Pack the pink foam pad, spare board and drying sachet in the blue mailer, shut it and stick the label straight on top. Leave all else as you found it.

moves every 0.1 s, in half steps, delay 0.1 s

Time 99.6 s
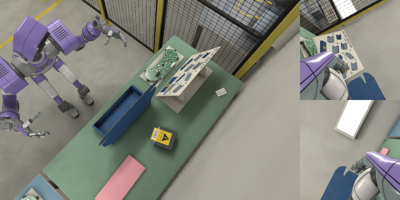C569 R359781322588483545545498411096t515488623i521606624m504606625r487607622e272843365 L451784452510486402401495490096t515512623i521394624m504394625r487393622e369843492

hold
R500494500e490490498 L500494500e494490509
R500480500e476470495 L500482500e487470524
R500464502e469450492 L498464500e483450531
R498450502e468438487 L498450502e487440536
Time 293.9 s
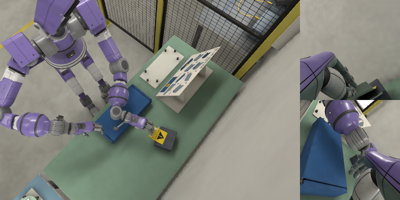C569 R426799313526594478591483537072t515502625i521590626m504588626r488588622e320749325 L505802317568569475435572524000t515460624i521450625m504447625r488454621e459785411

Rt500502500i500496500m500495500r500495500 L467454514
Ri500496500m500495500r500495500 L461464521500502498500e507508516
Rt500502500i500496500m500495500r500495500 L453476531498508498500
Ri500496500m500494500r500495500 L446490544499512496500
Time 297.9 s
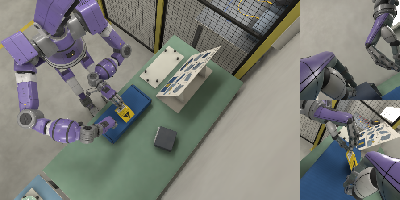C569 R447804325506600505572493569000t515543624i522551625m504549624r488551622e358755321 L459800354560560448454580540000t515462624i521449625m504447624r488452620e460801451

L493518507t500507500i500492500m500494500r500492500
L492520509t500507500i500492500m500494500r500489501
L492522509t501507500m500495501
L490522508r500494501e499502504
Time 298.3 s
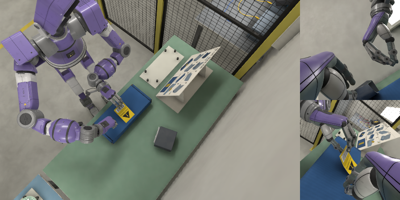C569 R447804325506600505572493569000t515543624i522551625m504549624r488551622e358755321 L457804355560560448454580539014t515469624i521441625m504440624r488442621e459802453

L490524508
L493524507
L493524505
L493524505t500499500
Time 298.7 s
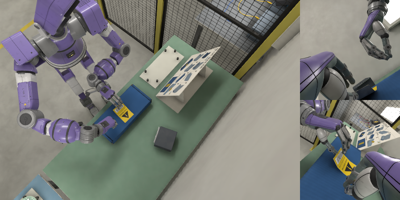C569 R447804325506600505572493569000t515543624i522551625m504549624r488551622e358755321 L456809356561560448454580539018t515472624i521439625m504439625r488438622e458802454

L495516503
Lt500498500
hold
Lt500498500
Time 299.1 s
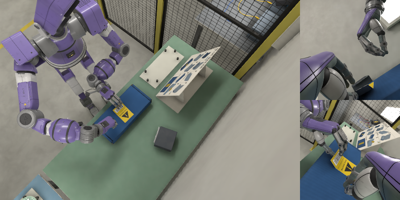C569 R447804325506600505572493569000t515543624i522551625m504549624r488551622e358755321 L455812357560560448454580539017t515471624i521439625m504439625r488438622e457803455

Lt500500501i500502500m500503500r500503500
L502504498t500501500i500504500m500505500r500505500
L505508497i500504500m500505500r500505500
L505508497i500504500m500505500r500505500
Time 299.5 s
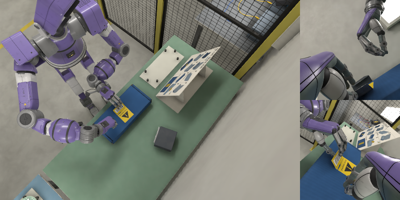C569 R447804325506600505572493569000t515543624i522551625m504549624r488551622e358755321 L455812357560560448454580539013t514470624i521442625m504442625r488442622e457803455

Li500504500m500505500r500505500
Li500505500m500505500r500505500
Li500505500
Lt501498500i500501499m500500499r500504500
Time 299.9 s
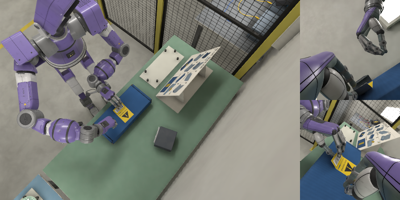C569 R447804325506600505572493569000t515543624i522551625m504549624r488551622e358755321 L455812357560560448454580539007t514470624i521447625m504448626r488448622e457803455

Lt501495500i499500499m500500499
Lt501493499i500501499m500502499r500500499
Lr500498500
Lt500497501i500501501m500501501
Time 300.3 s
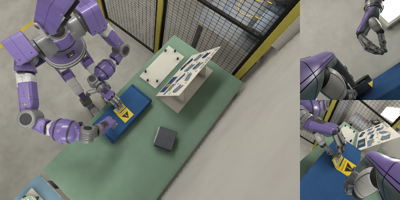C569 R447804325506600505572493569000t515543624i522551625m504549624r488551622e358755321 L455813356560560448454580539001t515465623i521449624m504450624r488450621e457803455

Lt500499500i500498500m500499500r500503500
Lt500497499i500500499m501501499
Li500500499m501501499r500502499
Lt500495499i500502500m500502500r500502499
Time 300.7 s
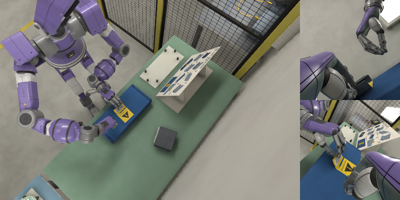C569 R447804325506600505572493569000t515543624i522551625m504549624r488551622e358755321 L455813357560560448454580539000t515464624i521449624m504450624r487450622e457803455

L500498498500498500500
L498498498500496500500
L496498497500496500500
L496498497500496500500t501495499m500502499r501503499
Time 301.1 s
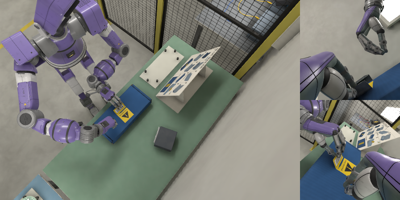C569 R447804325506600505572493569000t515543624i522551625m504549624r488551622e358755321 L455812356561560449454580539000t515464624i521450624m504450625r487450622e457803454

L497496495500494500500i500501500r501502499
L497498495
Li500502500m501503499r500501500
Lr500499500
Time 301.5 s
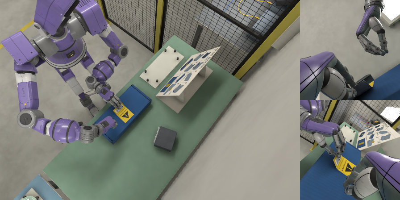C569 R447804325506600505572493569000t515543624i522551625m504549624r488551622e358755321 L455812356563560451453580537000t514463624i521450625m504450625r488451622e455804453

Lt502495499r500501500
hold
R505502503t502512495i498491496m501497499
R525510526t503521491i498486494m501495498
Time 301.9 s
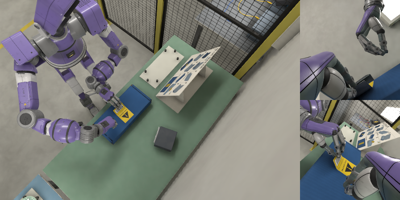C569 R447804325506600505572493569000t515543624i522551625m504549624r488551622e358755321 L455812356563560451453580538000t514463624i521451625m504450625r487451622e455804452

R549520549t504526487i498483492m501493497
R563524564
R563524564e556508515 Lt502494498i499503499m500504498
R557524559500500500500m500493496 L500500500498498500500
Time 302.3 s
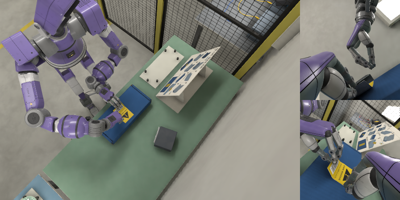C569 R457808335505600505572493570000t514545623i520551625m504549625r488551622e366757323 L455812356563560451453580538000t515463624i521451625m504450625r487451622e455804452

R551524551i499482492
R535526538
R519524518
R505524505
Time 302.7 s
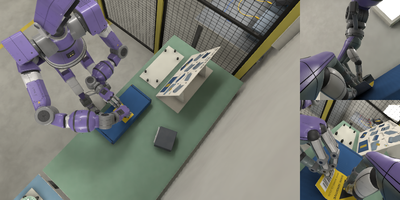C569 R466813344505600505572493569000t514546622i521551626m503548624r488551622e375760327 L455812356563560451453580537000t515463624i520451625m504451625r487452622e454804452

R502524502
R500516500
Rt505523488
hold
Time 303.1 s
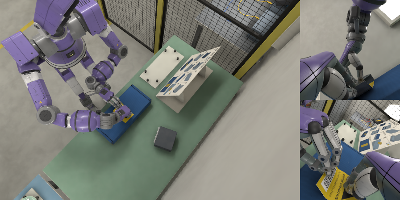C569 R467816345505600505572493570000t513546622i521550625m503548624r488551622e376762328 L455812356563560451453580537000t515464624i520452625m504451625r487451622e454804452

Li500501500m500503499r501502499
Lt501495499m500502499r500502499
R491506504 Lt500498500m500501500r500501500
R481506512 Lt500501500i500499500m500499500r500499500
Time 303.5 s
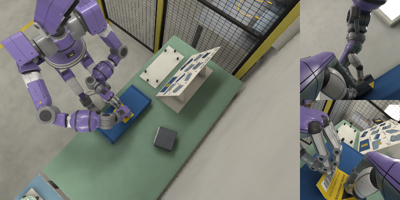C569 R466816345505600505572493569000t513546622i521550625m503548624r488551622e376762328 L455812356563560451453580537000t515464624i520452625m504451625r487451622e454804452

R476506518 Lt500501500i500498500m500498500r500498500
R476506520 Lt500502499i500494501r500497500
R478506518 L498500502t500502499i500496500m500497500r500497500
R483506515 L495502503t500505500i500490502m500493500r500493500
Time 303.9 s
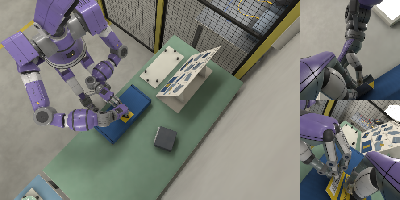C569 R463817348506600505572493569000t513546622i521550625m503548624r488551622e372762327 L455812356563560451453580536002t515467624i520452625m504449625r487448622e454804452

R486506509 L491504506t500505500i500487501m500490500r500490499
R489506506 L485504511i501487501r500493499
R493504505 L483504515i501492500r500495500
R495504503 L480502516i501496499
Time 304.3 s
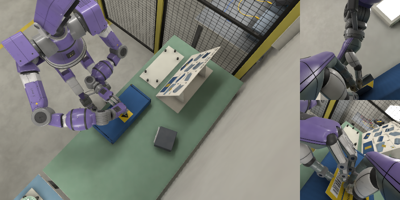C569 R460817350506600505572493569000t513546622i521550625m503548624r488551622e370763326 L453813357563560451453580536018t515473625i521441626m504440625r487439621e453804453

L482498521502502500500
R496504501 L486494528502504500500e510498520
R493504503e497494495 L498488538500510500500t499499499
R491504506 L517484546500516500500
